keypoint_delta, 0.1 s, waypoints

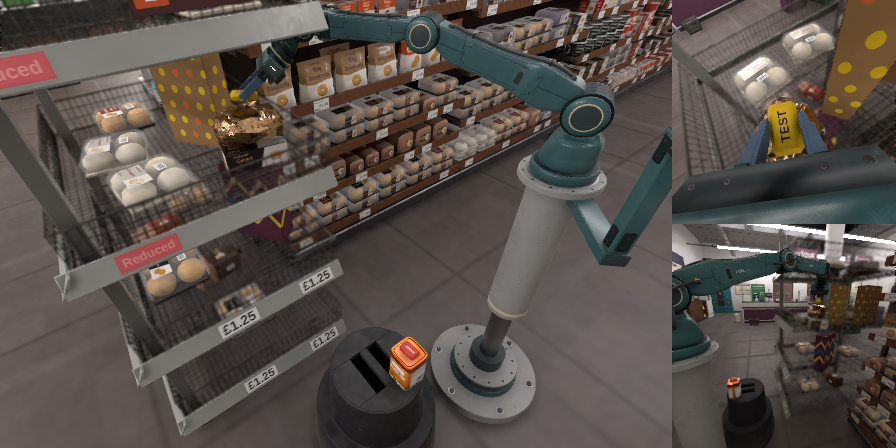R -262 314 947, -78 61 -16, -20 0 98, 39. Camera 1363, -4 64 77, 100 6 0

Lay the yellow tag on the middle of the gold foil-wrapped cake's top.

R497514497492501538507500462
